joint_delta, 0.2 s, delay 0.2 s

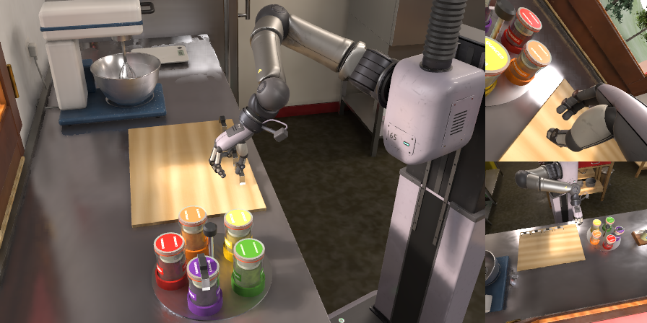R joints 126 55 56 124 -113 -74 91, 482 -158 999, 1 0 -100, 94 -34 1, 23, tips 13 22 105, 20 57 105, 5 57 105, -8 34 55. Torso joints 768. Base. Camera 964 690 1658, -44 -72 -55, -85 52 0

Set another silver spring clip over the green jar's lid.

R572798413647404463358499t500500500i500500500m500500500r500500500 B500500500
